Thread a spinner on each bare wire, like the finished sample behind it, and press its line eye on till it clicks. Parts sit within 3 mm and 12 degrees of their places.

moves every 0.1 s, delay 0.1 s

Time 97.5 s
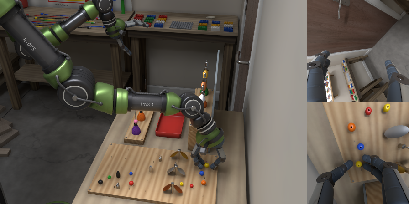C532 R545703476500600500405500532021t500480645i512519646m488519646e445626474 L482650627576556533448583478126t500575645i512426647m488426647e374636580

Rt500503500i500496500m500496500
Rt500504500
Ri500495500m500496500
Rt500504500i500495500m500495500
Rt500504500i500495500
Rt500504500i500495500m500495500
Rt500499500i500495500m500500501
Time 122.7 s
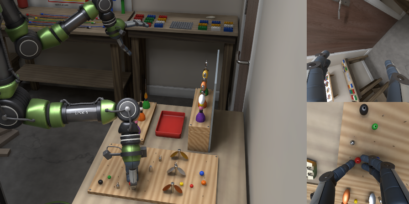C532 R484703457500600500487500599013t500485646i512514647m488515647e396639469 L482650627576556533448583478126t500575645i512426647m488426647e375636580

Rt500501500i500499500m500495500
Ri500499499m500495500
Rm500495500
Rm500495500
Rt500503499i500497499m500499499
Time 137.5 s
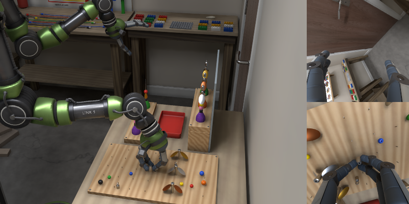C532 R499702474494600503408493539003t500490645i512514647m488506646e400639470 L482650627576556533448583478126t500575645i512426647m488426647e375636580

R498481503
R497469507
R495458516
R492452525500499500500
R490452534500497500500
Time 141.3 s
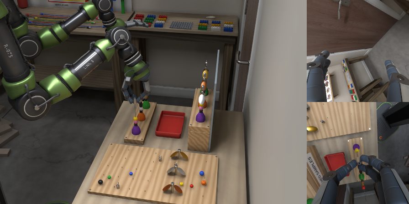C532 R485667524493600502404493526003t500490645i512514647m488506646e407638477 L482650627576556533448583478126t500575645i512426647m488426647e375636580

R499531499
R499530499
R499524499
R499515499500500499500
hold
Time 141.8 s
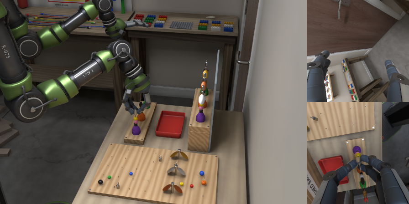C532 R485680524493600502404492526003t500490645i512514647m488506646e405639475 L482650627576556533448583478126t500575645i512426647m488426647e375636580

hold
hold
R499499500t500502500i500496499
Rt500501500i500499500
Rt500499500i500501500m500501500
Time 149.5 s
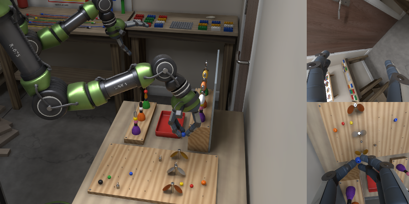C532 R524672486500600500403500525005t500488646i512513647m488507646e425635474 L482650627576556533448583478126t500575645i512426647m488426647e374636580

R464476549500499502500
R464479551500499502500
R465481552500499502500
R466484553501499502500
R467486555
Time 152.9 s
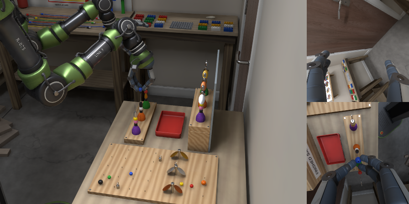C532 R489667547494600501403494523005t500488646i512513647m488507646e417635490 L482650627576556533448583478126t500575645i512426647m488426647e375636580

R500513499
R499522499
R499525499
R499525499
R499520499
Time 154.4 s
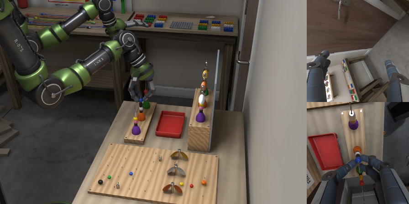C532 R489679547495600501403495522006t500488646i512515648m488507646e415635488 L482650627576556533448583478126t500575645i512426647m488426647e375636580

Rt500493499i500506499m500510500
Ri500504499m500510500
Ri500502499
Rt500498500
Ri500499500
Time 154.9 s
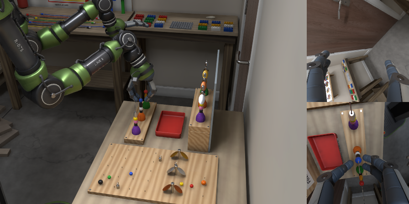C532 R489680547495600501403495522021t500481645i512520646m488518646e415635488 L482650627576556533448583478126t500575645i512426647m488426647e375636580

R499497499
R499493499
R499486499
R499477499
R498470496500501500500
R495467488500504500500
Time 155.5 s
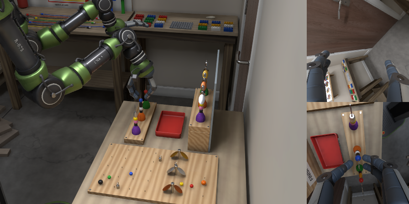C532 R489675547495600501403495522022t500480645i512519646m488519646e415635489 L482650627576556533448583478126t500575645i512426647m488426647e375636580

R491468477500508500500
R486474466500514500500
R483482458500519500500
R481490453499521500500
R481496452499522500500
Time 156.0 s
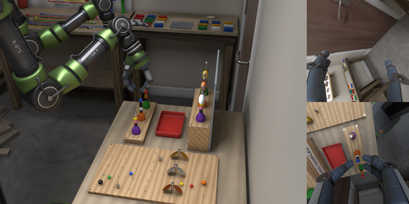C532 R485663536496600502407495537022t500480645i512519646m488519646e413636485 L482651627576556533448583478126t500575645i512426647m488426647e374636580

R481500452499522500500
R481503452499522499500
R481505452499522499500
R481507452499523500500
R481509453499523500500
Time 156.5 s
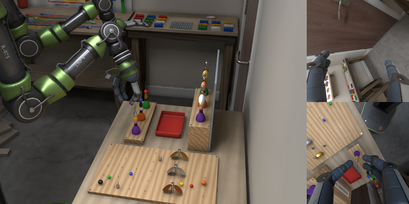C532 R477663515498600503425496566022t500480645i512519646m488519646e402639474 L482650627576556533448583478126t500575645i512426647m488426647e375636580

R481511453498522500500
R481513454498522500500
R481514454499522500500
R482515455499522500500
R482517455499522500500
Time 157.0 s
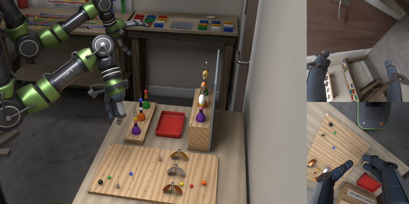C532 R469668494499600502453497588022t500480645i512519646m488519646e391639466 L482650627576556533448583478126t500575645i512426647m488426647e375636580

R482519456498522500500
R482521457498522500500
R482524458498522500500
R483527460499522499500
R485529462499522499500
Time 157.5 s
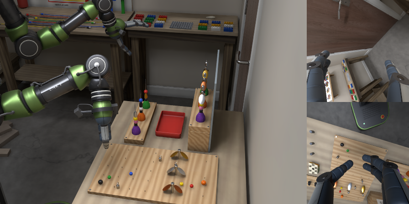C532 R461677474499600501486499599022t500480645i512519646m488519646e379637463 L482650627576556533448583478126t500575645i512426647m488426647e375636580

R486531467499520500500
R489530474499516500500
R492527482499511500500
R496521490
R498515495
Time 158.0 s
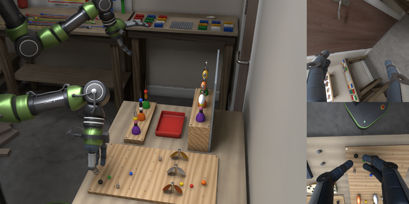C532 R456691460500600501514499599022t500480645i512519646m488519646e373636466 L482650627576556533448583478126t500575645i512426647m488426647e375636580

R499510498
R499506499
R499503499
R499502500
hold
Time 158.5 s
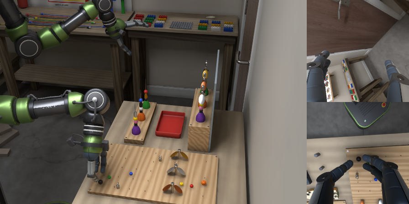C532 R456695459500600500516500599022t500480645i512519646m488519646e373636467 L482650627576556533448583478126t500575645i512426647m488426647e375636580

hold
hold
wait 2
R499504499
R499509499
R499514500
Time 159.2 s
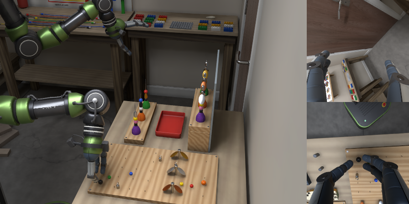C532 R456697459500600500515500599022t500480645i512519646m488519646e373636467 L482650627576556533448583478126t500575645i512426647m488426647e375636580

R499515500
R499513500
R499509499
R499505499
hold
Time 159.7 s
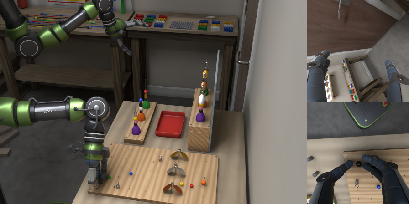C532 R456702459500600500515500599022t500480645i512519646m488519646e373636467 L482650627576556533448583478126t500575645i512426647m488426647e375636580

hold
R499500500
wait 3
Rt500504500i500495500m500496500
hold
Rt500504500i500495500m500496500
Rt500504500i500495500m500496500
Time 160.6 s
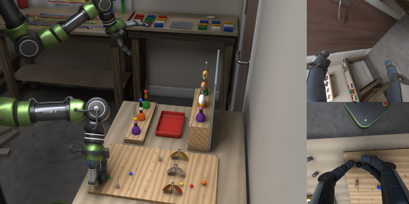C532 R456703459500600500516500599015t500483645i512515647m488516646e373636467 L482650627576556533448583478126t500575645i512426647m488426647e375636580

Rt500504500i500495500m500496500
Rt500504500i500495500m500496500
Rt500505500i500495500m500495500
Rt500499500i500495500m500501500
Ri500495500m500501500
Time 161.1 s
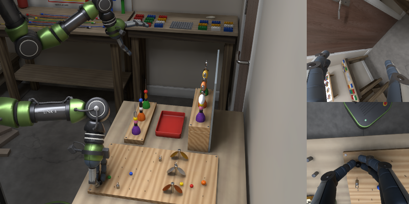C532 R456703459500600500516500599007t500487646i512509647m488513647e373636467 L482650627576556533448583478126t500575645i512426647m488426647e375636580

Rt500503499i500499499m500497499
hold
hold
R500498500t500502499
R500497500
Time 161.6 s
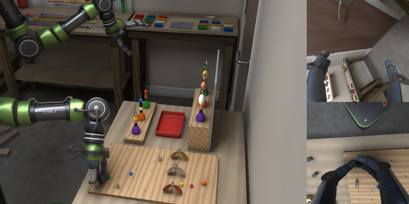C532 R456703459500600500516500599005t500488646i512507646m488513647e373636467 L482650627576556533448583478126t500575645i512426647m488426647e375636580

R500494500
R499491500
R501482502
R506471505
R513461512500498500500
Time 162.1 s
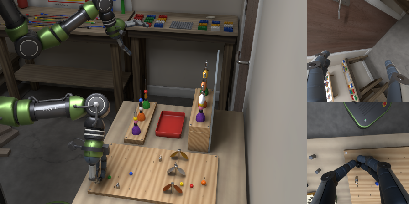C532 R456698459500600500516500599005t500488645i512507646m488513647e373636467 L482650627576556533448583478126t500575645i512426647m488426647e375636580

R521457519500496500500
R526458527500491500500
R530461533501486500500
R531466538501481501500
R530470542501479501500
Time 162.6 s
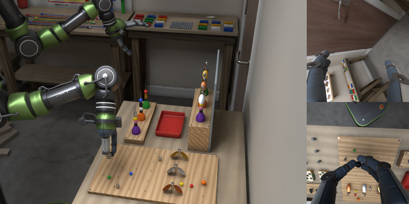C532 R467680470500600500503500600005t500488645i512507646m488513647e383638466 L482650627576556533448583478126t500575645i512426647m488426647e375636580

R529473544501479500500
R527475546502479500500
R526478548502479500500
R525480550502479500500
R523482552501479500500
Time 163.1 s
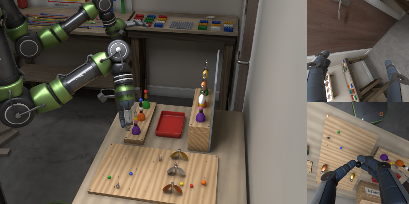C532 R480669491499600501470498595006t500488645i512507646m488513647e399639470 L482650627576556533448583478126t500575645i512426647m488426647e375636580

R521483553501479500500
R518485555501479500500
R516486555502479500500
R514488556502479500500
R513489557501479500500
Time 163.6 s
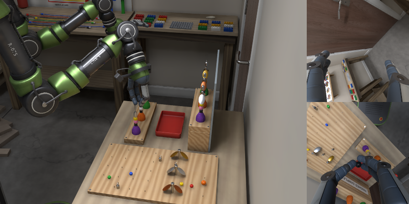C532 R489662516498600502441497581006t500488645i512507646m488513647e413637480 L482650627576556533448583478126t500575645i512426647m488426647e375636580

R510491558501479501500
R509492558501479501500
R506494558502479500500
R504496559502479500500
R501498558501482500500
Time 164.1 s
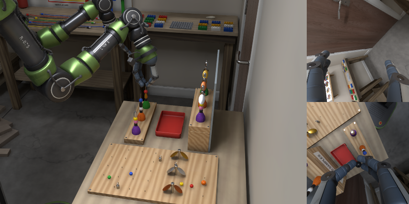C532 R493659542496600502418496557006t500488645i512507646m488513647e422632493 L482651627576556533448583478126t500575645i512426647m488426647e375636580

R499500556501486500500
R497503548501491500500
R497505536
R497506523
R498506512
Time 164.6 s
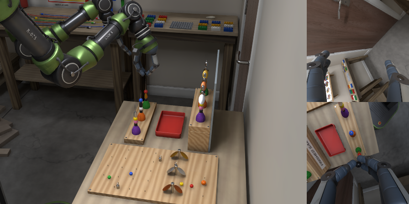C532 R492660564495600502409495542006t500488645i512507646m488513647e426627505 L482651627576556533448583478126t500575645i512426647m488426647e374636580

R499505505
R499504501
hold
hold
hold
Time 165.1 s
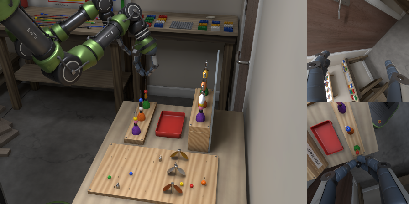C532 R492662567495600502409495542006t500488645i512507646m488513647e427626507 L482650627576556533448583478126t500575645i512426647m488426647e374636580

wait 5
R499499498
hold
hold
hold
R499505499
R498510499
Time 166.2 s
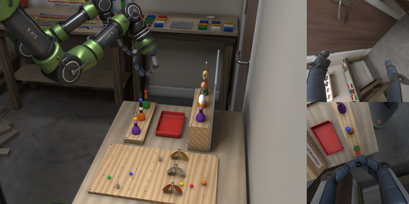C532 R492662567495600502409495542006t500488645i512507646m488513647e426626507 L482650627576556533448583478126t500575645i512426647m488426647e374636580

R497511499
R498507499
R499505499
R499504499
R499504499
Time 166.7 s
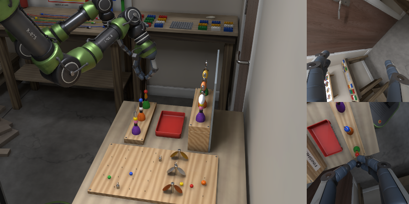C532 R492666567495600502409495542006t500488645i512507646m488513647e426627506 L482650627576556533448583478126t500575645i512426647m488426647e374636580

R499503499
hold
hold
hold
R500506499
R500513499
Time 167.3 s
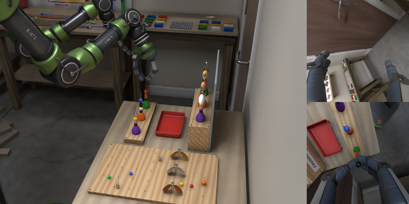C532 R492667567495600502409495542006t500488645i512507646m488513647e425627506 L482650627576556533448583478126t500575645i512426647m488426647e374636580

R499522498
R499525499
R499525499
R499520499
R499512499
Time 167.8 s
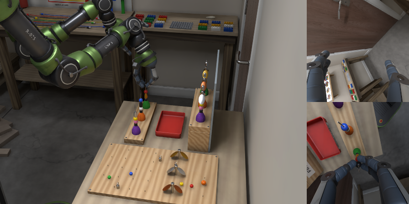C532 R492676566495600502410495542005t500488645i512507646m488513647e425627505 L482650627576556533448583478126t500575645i512426647m488426647e374636580

hold
hold
hold
Rt500498502i500504502m500499500
Rt500483506i500520506m500514504
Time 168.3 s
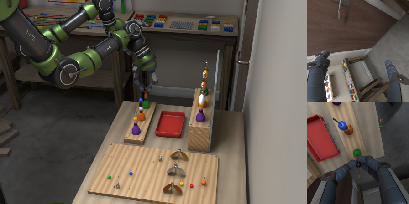C532 R492679566495600502409495542005t500488645i512507646m488513647e425628505 L482650627576556533448583478126t500575645i512426647m488426647e374636580

Rt500466506i500538507m500534505
Rt500453503i500550503m500547503
Rt500458497i500550496m500541498
Rt500470495m500526496
Rt500481494i500519494m500519494
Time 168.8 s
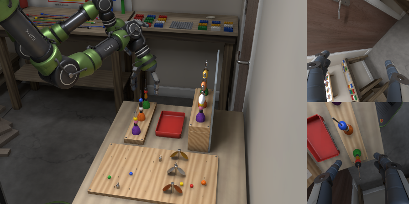C532 R492680566495600502409495542094t500444651i512555652m488555652e425628505 L482651627576556533448583478126t500575645i512426647m488426647e374636580

hold
hold
R500492499t500507499i500493499m500494499
R499485498t500512500i500488500m500488500
R498476494i500488500m500488500
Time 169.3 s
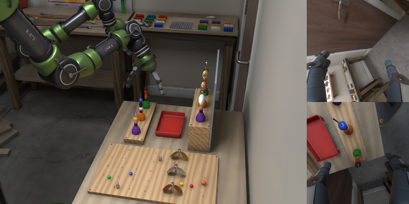C532 R492679566495600502409495542126t500427646i512572647m488571647e425628505 L482650627576556533448583478126t500575645i512426647m488426647e374636580

R496474487t500511500i500489500m500489500
R492478472500503500500t500511500i500489500m500489500
R488486457500506500500t500511500i500489500m500489500
R484494444499512499500t500511500i500489500m500489500
R482498438499516499500t500511498i500489497m500489496
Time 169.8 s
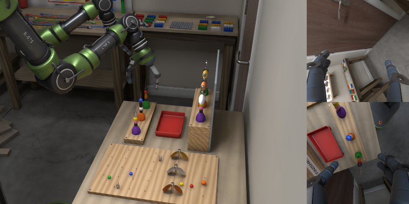C532 R490670558496600503411495545090t500445646i512553647m488552647e422631499 L482651627576556533448583478126t500575645i512426647m488426647e374636580

R482502436498520499500t500511494i500489493m500489492
R482505437498521499500t500512488i500488487m500488486
R482507437498521499500t500512485i500488486m500488487
R482509437498521499500t500511489i500489490m500489491
R482510437498521499500t500511494i500489495m500489496
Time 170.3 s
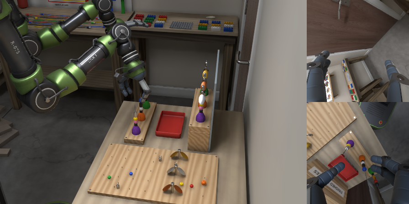C532 R482671530498600502427497569054t500463636i512534635m488534635e411637483 L482650627576556533448583478126t500575645i512426647m488426647e375636580

R482511437498521499500t500511498i500490499m500490499
R482513438498520499500t500512500i500489500m500495500
R482515438497520499500t500505500i500495500m500495500
R483517439497521499500t500503500m500498500
R483518440497521499500t500501499i500499499m500497499
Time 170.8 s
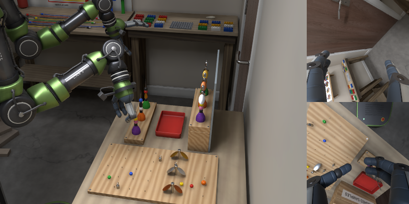C532 R475676502500600500453500588025t500479630i512520631m488522631e397639469 L482650627576556533448583478126t500575645i512426647m488426647e375636580

R483521441497521499500t500502500i500498500m500497500
R483525443498520500500t500502499m500499499
R484530446498516500500i500499500
R485533451498511500500m500500501
R489533463m500499500
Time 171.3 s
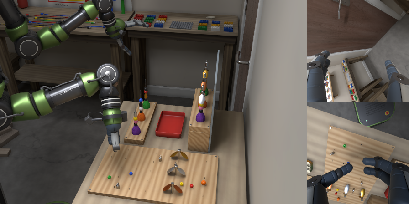C532 R468687475500600497483503598021t500481629i512518631m488519630e384638465 L482650627576556533448583478126t500575645i512426647m488426647e375636580

R492531475
R496523487t500500501
R498515494m500499500
R499508498
R499504500
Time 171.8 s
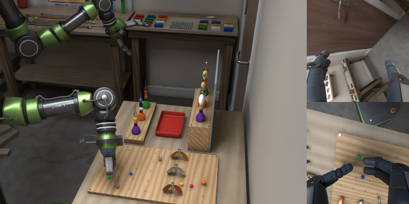C532 R465699464500600496487504599021t500481629i512518630m488518630e379637465 L482650627576556533448583478126t500575645i512426647m488426647e375636580

R499502500500501500500
hold
hold
hold
hold
hold
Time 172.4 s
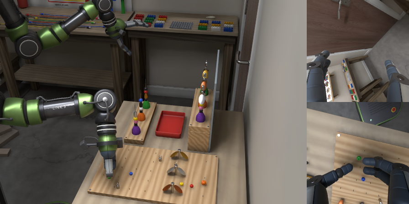C532 R465700464500600496488504599020t500481630i512518630m488518630e379637465 L482650627576556533448583478126t500575645i512426647m488426647e375636580

hold
R499499501
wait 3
R499504500
R499509500
R499514500
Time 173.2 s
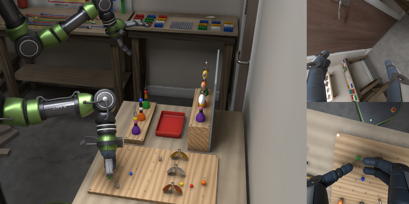C532 R465701465500600496488504599020t500481630i512518630m488518630e379637465 L482650627576556533448583478126t500575645i512426647m488426647e375636580

R499516500
R500514499
R499510499
R499505499
hold
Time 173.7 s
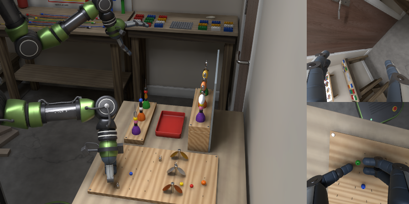C532 R465707465500600496488504599020t500481630i512518630m488518630e380637466 L482650627576556533448583478126t500575645i512426647m488426647e375636580

hold
Rt500504500i500496500m500496500
Rt500505500i500495500m500495500
Rt500505500
Rt500505500i500495500m500495500
Rt500505500i500495500m500495500
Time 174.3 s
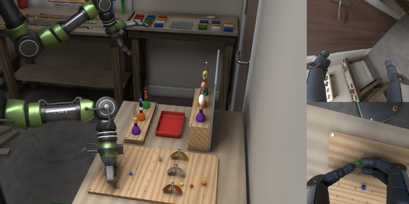C532 R465707465500600495488505599012t500485629i512514630m488514630e380637466 L482650627576556533448583478126t500575645i512426647m488426647e375636580

Rt500505500i500495500m500495500
Rt500504500i500495500m500495500
Rt500499500i500501500m500495500
Rt500500501i500499499m500498500
Rt500502499i500498499m500500499
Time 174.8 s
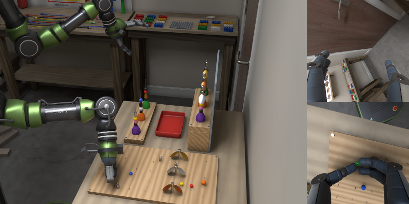C532 R465707465500600496488504599002t500489629i512511631m488507631e380637466 L482650627576556533448583478126t500575645i512426647m488426647e375636580

hold
hold
R499500500
R499498500
R499496500
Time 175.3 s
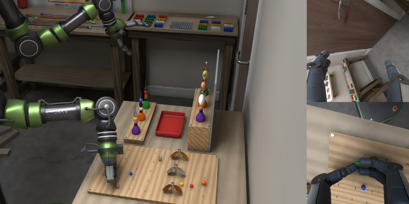C532 R465707465500600496488504599002t500490629i512510631m488507630e380637466 L482650627576556533448583478126t500575645i512426647m488426647e375636580

R499494500
R499491500
R500483502
R501474506500499499500
R504465513500497500500
